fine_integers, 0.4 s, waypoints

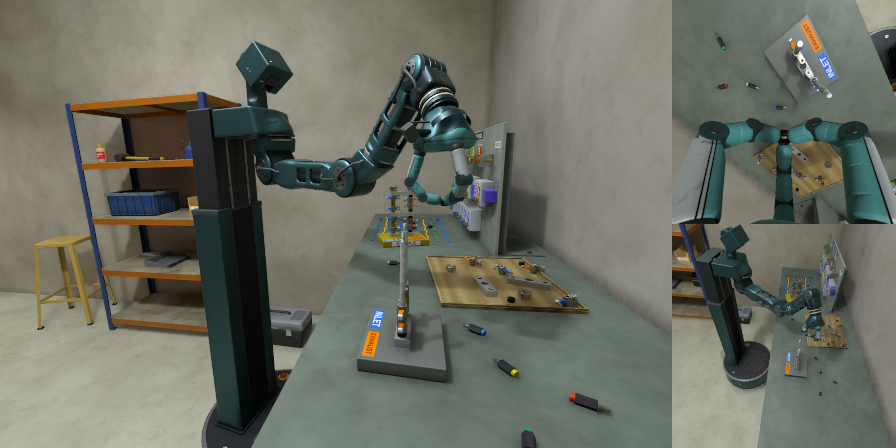R 606 -302 255, 6 -3 -100, -52 85 -6, 12, tips 0 -14 136, 12 7 136, -12 7 136. Base. Camera 636 -875 342, -37 91 -20, 93 37 -3
60599,-30226,25492,-8422,29744,-766,1176,0,-1408,13600,1241,716,13578,-1224,707,13610,0,0,0

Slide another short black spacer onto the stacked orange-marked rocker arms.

55975,-36247,25556,-6100,30812,-25,803,0,-1267,13506,1138,515,13477,-1056,496,13476,-4,0,3
